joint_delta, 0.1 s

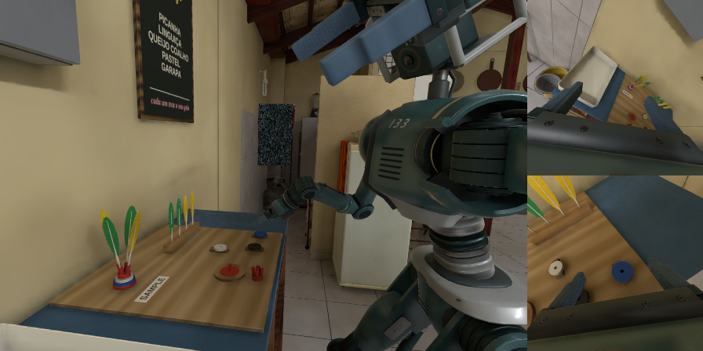R joints 3 37 -24 132 -4 -89 -121, 434 -276 78, 69 -26 -68, -38 -93 -2, 110. L joints 87 111 -29 133 108 -80 -124, 302 378 467, 82 -3 -57, 22 -91 36, 110. Torso joints 375. Base. Camera 314 648 396, 13 -98 -16, -99 -14 3

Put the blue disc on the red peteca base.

R499502502501508492498500 B500500500
